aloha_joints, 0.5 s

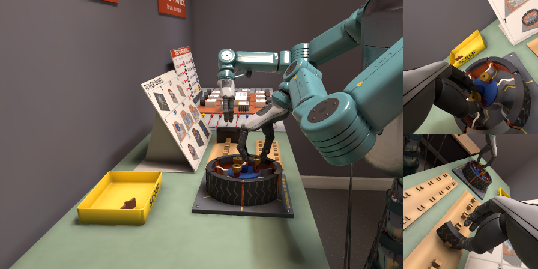R joints 51 46 -34 64 92 -91 -87, 494 -358 93, 0 0 -100, 1 100 0, 24, tips 15 27 125, 24 66 125, 7 66 125. L joints 53 17 -78 117 14 -113 96, 402 51 90, 0 0 -100, -94 -33 0, 17, tips 15 -32 124, 24 -63 125, 7 -64 125. Torso joints 341. Base. Camera 421 888 387, 13 -95 -27, -99 -13 -2
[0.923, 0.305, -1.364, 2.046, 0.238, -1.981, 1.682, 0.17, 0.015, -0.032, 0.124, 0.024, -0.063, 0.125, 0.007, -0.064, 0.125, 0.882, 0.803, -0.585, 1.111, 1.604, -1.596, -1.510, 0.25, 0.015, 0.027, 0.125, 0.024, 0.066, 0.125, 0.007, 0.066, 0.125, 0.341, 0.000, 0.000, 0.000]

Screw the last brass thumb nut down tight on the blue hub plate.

[0.913, 0.311, -1.378, 2.032, 0.224, -1.945, 1.673, 0.02, 0.017, -0.046, 0.120, 0.023, -0.056, 0.123, 0.006, -0.057, 0.122, 0.883, 0.802, -0.585, 1.110, 1.604, -1.596, -1.511, 0.25, 0.015, 0.028, 0.125, 0.023, 0.067, 0.125, 0.007, 0.066, 0.125, 0.341, 0.000, 0.000, 0.000]
